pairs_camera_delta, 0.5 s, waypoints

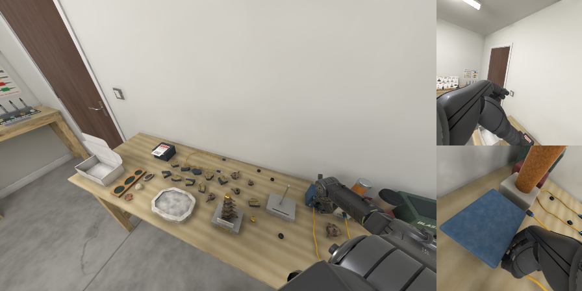R 493 308 753, -29 55 78, 85 52 -5, 7, tips 10 29 103, 21 50 106, 4 48 105, -9 36 47, -19 35 43. L -408 -109 174, 40 -5 91, 74 61 -29, 81, tips 13 10 103, 18 -89 104, 3 -89 105, -11 -90 102, -24 -88 86. Base. Head -24 38. Camera 1597, 0 -79 -62

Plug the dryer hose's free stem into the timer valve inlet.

R: position x=+1 y=-1 z=-1 rotation rx=+1.0 ry=-0.3 rz=-0.3 grip=-7 thumb thumb_x=+7 thumb_y=+36 thumb_z=-21 index index_x=-5 index_y=-21 index_z=-10 middle middle_x=-1 middle_y=-20 middle_z=-12 ring ring_x=+0 ring_y=+0 ring_z=+0 little little_x=+0 little_y=+0 little_z=+0 | L: position x=+0 y=-2 z=+3 rotation rx=-0.2 ry=+0.0 rz=+0.0
